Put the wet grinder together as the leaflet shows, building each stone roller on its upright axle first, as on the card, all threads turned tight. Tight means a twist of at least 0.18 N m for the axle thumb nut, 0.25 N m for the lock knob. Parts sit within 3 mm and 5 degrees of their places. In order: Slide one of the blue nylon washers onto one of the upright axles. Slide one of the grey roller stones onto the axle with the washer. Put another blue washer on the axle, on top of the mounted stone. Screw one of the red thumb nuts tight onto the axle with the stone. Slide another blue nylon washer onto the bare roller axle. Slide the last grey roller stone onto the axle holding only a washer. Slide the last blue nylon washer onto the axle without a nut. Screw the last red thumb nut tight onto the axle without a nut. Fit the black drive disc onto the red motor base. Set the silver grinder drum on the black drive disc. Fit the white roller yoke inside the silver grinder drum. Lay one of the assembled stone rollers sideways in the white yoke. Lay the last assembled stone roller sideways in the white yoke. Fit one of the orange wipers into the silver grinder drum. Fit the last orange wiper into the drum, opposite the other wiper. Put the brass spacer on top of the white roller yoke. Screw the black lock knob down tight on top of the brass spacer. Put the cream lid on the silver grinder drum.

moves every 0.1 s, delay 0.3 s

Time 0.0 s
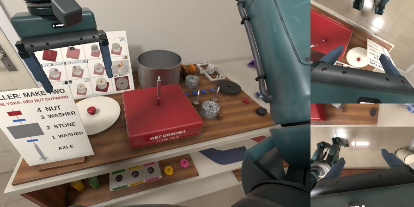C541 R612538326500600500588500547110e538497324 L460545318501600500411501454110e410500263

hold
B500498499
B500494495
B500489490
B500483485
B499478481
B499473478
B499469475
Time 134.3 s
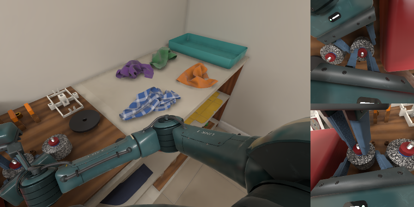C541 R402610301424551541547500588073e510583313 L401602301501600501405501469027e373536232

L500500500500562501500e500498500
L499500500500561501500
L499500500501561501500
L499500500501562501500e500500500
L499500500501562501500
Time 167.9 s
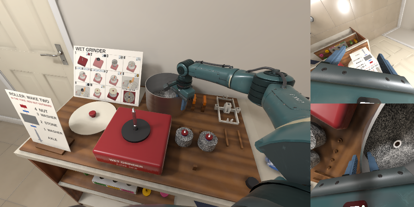C541 R532629390500600499447500585030e576558331 L380558276471590533434457562096e372530190

hold
R501500499500500499500
hold
hold
R501498499
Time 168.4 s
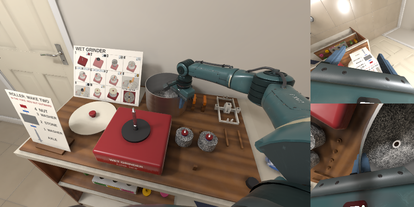C541 R531629390499600500448500585003e576558331 L380558276471590533434457562096e373530190

R501494499
R501484498500496499500
R502469497500492500500e508483501
R500451495502484502500e515476499
R496435495505476505500e520476496
R490420493508472508500e526474492
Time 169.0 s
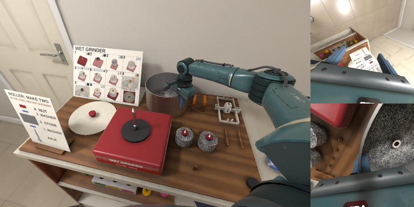C542 R532627389502600497446503584003e576558330 L380558275471590533434457562096e372530189

R488419488507471508500e523476492
R482427480505475507500e516479494
R475435474503477509500e509482497
R469440473506481510500e509485496
R465446471506481511500e507486496
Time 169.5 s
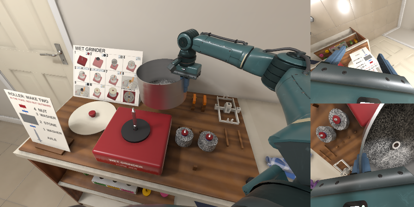C542 R531597383505600496416506554003e581547330 L380557275471590533434457562096e372530189

R463455465505473511500e502488499
R463466462503466509500e499491500
R469480464501464506500e496496501 Le501497500
R472490465497464504500e493501503
R478495475497473505500e498502501
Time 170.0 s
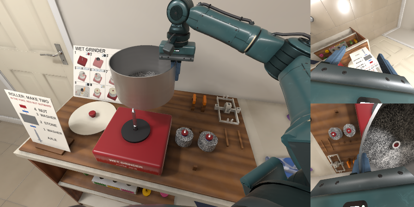C542 R517573368502600502401501514004e580539331 L380558275471590533434457562096e372530189

R486497483497483505500e503502499
R491500487497489506500e506504498
Re506504498
hold
hold
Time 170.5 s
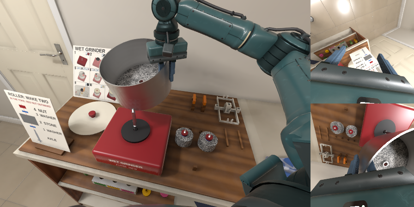C542 R509570358505600503403506478020e575536333 L380558275471590533434457562096e372529188

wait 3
R491499490496493505500
R491499490497495505500
R493498491497499505500
R494497492498502505500
R495497494499505506500
